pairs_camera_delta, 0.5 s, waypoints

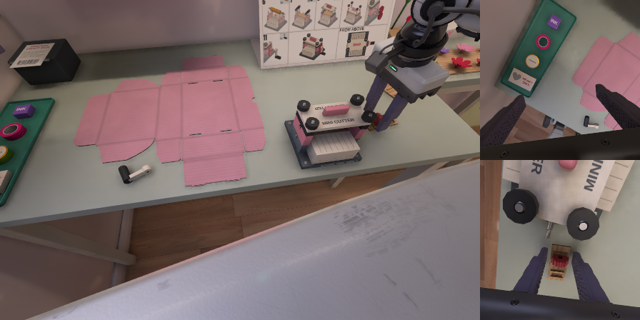R 332 -103 499, 20 48 85, -29 -80 52, 45. L -443 -143 298, 0 54 84, 65 -64 41, 128. Base. Head -20 57. Camera 390, 0 -54 -84

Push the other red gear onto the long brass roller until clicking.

R: position x=+0 y=-6 z=-9 grip=-45 | L: position x=+0 y=+0 z=+0 | base forward=+0 left=+0 turn_left=+0.0
